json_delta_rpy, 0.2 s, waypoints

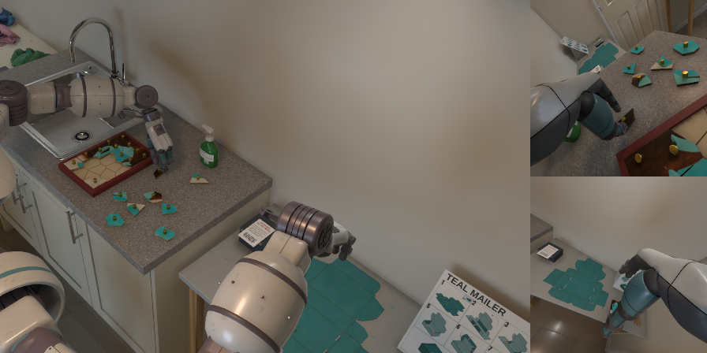R 606 -571 1354, 0 0 -100, 100 0 0, 119, tips 21 -14 152, 30 130 154, 6 130 155. L 798 299 957, -1 0 -100, 3 100 0, 14, tips 21 -34 153, 23 -82 155, 9 -54 93. Base. Camera -73 -968 2286, 57 49 -66, 71 -70 10

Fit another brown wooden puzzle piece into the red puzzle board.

{"right": {"position": {"x": -0.4, "y": 0.3, "z": 0.2}, "thumb": {"thumb_x": -0.1, "thumb_y": 0.1, "thumb_z": 0.0}, "index": {"index_x": 0.0, "index_y": -0.1, "index_z": 0.0}, "middle": {"middle_x": 0.0, "middle_y": -0.1, "middle_z": 0.0}}, "left": {"position": {"x": 0.1, "y": 0.1, "z": -3.0}, "rotation": {"roll": 0.4, "pitch": -0.3, "yaw": 0.0}, "grip": 0.10, "thumb": {"thumb_x": 0.0, "thumb_y": -2.0, "thumb_z": 0.0}, "index": {"index_x": 0.0, "index_y": 3.0, "index_z": 0.0}, "middle": {"middle_x": 0.0, "middle_y": -0.1, "middle_z": 0.2}}, "base": {"forward": 0.1, "left": 0.0, "turn_left": 0.0}}
